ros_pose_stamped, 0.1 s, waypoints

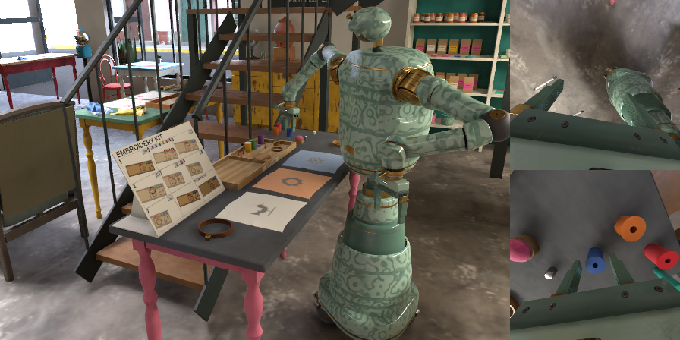R 88 -688 884, -1 0 -100, 28 -96 0, 51. L 259 402 891, 0 0 -100, 0 -100 0, 110. Base. Camera 1123 1454 1520, -34 -88 -35, -93 37 -2
right_pose: {position: {x: 0.0883, y: -0.6879, z: 0.8841}, orientation: {x: 0.990, y: 0.142, z: -0.004, w: 0.000}}
right_gripper: {position: 0.0507}
left_pose: {position: {x: 0.2588, y: 0.4015, z: 0.8909}, orientation: {x: -1.000, y: 0.000, z: 0.000, w: 0.000}}
left_gripper: {position: 0.1100}
base: {forward: 0.0000, left: 0.0000, turn_left: 0.000}

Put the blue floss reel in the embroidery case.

right_pose: {position: {x: 0.0876, y: -0.6878, z: 0.8771}, orientation: {x: 0.990, y: 0.142, z: -0.005, w: 0.001}}
right_gripper: {position: 0.0512}
left_pose: {position: {x: 0.2586, y: 0.4019, z: 0.8913}, orientation: {x: -1.000, y: 0.000, z: 0.000, w: 0.000}}
base: {forward: 0.0002, left: 0.0004, turn_left: 0.000}
